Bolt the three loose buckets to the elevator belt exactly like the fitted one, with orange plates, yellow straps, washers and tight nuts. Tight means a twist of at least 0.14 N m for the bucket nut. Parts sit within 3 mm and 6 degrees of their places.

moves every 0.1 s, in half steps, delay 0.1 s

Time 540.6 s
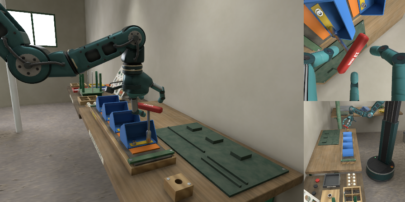C515 R497550419526573563528432567072t500456652i538522652m462522652e427513377

R518494504455402498500
R508500512441414489500t500502500i498499500m502499500
R489516522425444479500t500505500i496498500m504498500
R475528529415474466500i496498500
R476522523441490470500t500501500i499500500m501500500
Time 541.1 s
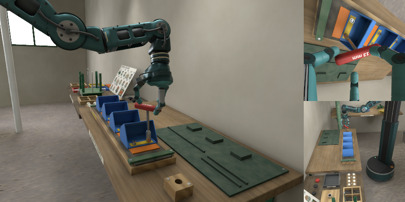C515 R500551420487596526462471588069t500457652i537522652m463521652e441494392

R491522512475498484500t500506498i485491498m508495498
Rt500519494i471483493m522487492
Rt500529489i461478485m533481484
R509526498499500496500t500522492i468481488m524486488
R504530493499492496500t500512497i485491497m512493496
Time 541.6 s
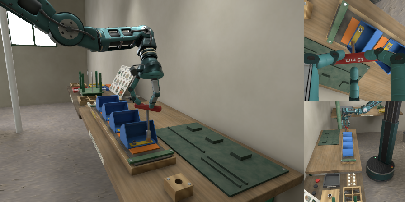C515 R497550422498600500456499590026t500476647i519511644m484509645e436492401

R499530487501484496500t500506500i501500505m506496500
R498536481500480498500t500504501i506503507m505497501
R501542480500478500500t500502500i507504505m503498501
R501544486500486502500t500499501i511507507m498501504
Rt500494502i516509509m493504506
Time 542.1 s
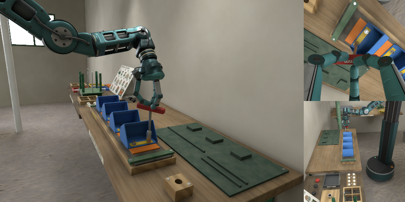C515 R499551419503600501444501583014t500478649i506503642m485509644e433499398

R497542497497498505500t500492503i518510510m492505507
Rt500502502i512507511m501499503
R496536501499506504500t500507500m506497500
R495536503500514502500i510506511m507496498
R498534508500522502500t500506498i510506511m507496497
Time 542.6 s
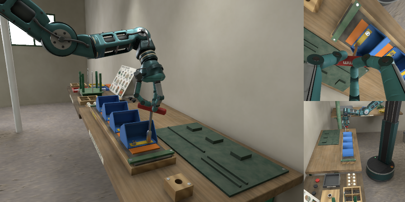C515 R499552418503600500443501582017t500476651i504502638m481511651e433499397

R497536512500528502500t500506498i509505511m509495497
R499534514500532502500t500506498i508505511m510494496
R496534516500532502500t500505498i508505511m511493495
R495534513498530502500t500506498i508505511m513493495
R493534511497530503500t500506498i508505511m514492494
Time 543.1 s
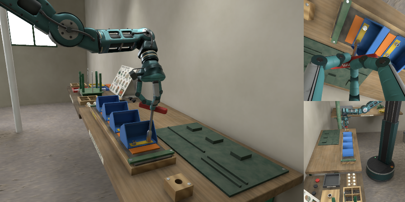C515 R499552421503600501464500593009t500483650i499499636m482511651e437492401

R494532507499524504500t500507498i509505511m514492494
R493532503499514504500t500507497
R492530498499508504500
hold
hold
